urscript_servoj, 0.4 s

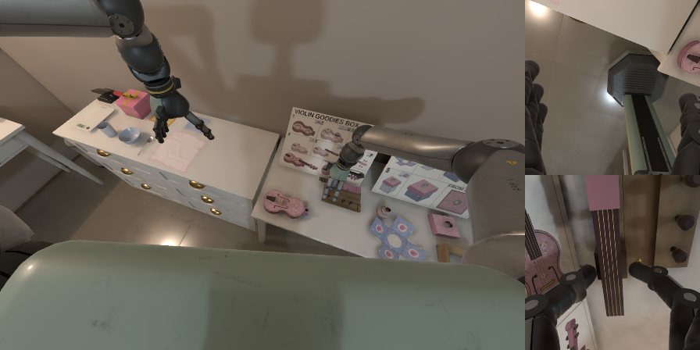R joints 73 40 -108 75 -59 -6 -38, 546 -307 50, 0 0 -100, -96 28 0, 30, tips 0 -25 145, 23 101 130, 0 23 147, -23 103 129. L joints 130 44 -126 113 -74 23 -117, 494 263 394, 0 0 -100, 0 -100 0, 126, tips 0 76 145, 23 -74 147, 0 -74 147, -23 -74 147. Torso joints 867. Base. Camera 123 4 797, 51 3 -86, 6 -100 0
servoj([1.2717, 0.7002, -1.8770, 1.3072, -1.0294, -0.1019, -0.6698]) # right
rq_move(193) # right
set_thumb([0.000, -0.025, 0.145]) # right
set_index([0.023, 0.101, 0.130]) # right
set_middle([0.000, 0.023, 0.147]) # right
set_ring([-0.023, 0.103, 0.129]) # right
servoj([2.2728, 0.7748, -2.2005, 1.9650, -1.2881, 0.4026, -2.0496]) # left
rq_move(0) # left
set_thumb([0.000, 0.076, 0.145]) # left
set_index([0.023, -0.074, 0.147]) # left
set_middle([0.000, -0.074, 0.147]) # left
set_ring([-0.023, -0.074, 0.147]) # left
set_torso([0.867])
set_base([0.000, 0.000, 0.0000])

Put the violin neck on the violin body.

rq_move(222) # right
set_thumb([0.000, -0.018, 0.145]) # right
set_index([0.023, 0.103, 0.129]) # right
set_middle([0.000, 0.015, 0.147]) # right
set_ring([-0.023, 0.102, 0.130]) # right
set_base([0.000, 0.000, -0.0002])
